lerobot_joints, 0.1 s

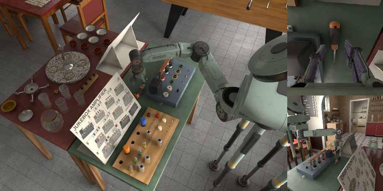R joints 46 108 -92 87 104 -93 127, 786 -39 76, 0 -9 -100, 100 6 0, 50. Torso joints 620. Base. Camera 303 780 1189, 29 -53 -79, -89 -46 -2
{"j1.pos": 46.3, "j2.pos": 108.0, "j3.pos": -91.6, "j4.pos": 86.9, "j5.pos": 103.9, "j6.pos": -92.5, "j7.pos": 127.0, "grip.pos": 42, "t1.pos": 620.4, "forward.pos": 0.0, "left.pos": 0.0, "turn_left.pos": 0.0}

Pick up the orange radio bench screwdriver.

{"j1.pos": 46.6, "j2.pos": 106.0, "j3.pos": -92.8, "j4.pos": 88.6, "j5.pos": 102.0, "j6.pos": -90.9, "j7.pos": 128.2, "grip.pos": 42, "t1.pos": 620.4, "forward.pos": 0.1, "left.pos": 0.0, "turn_left.pos": 0.0}
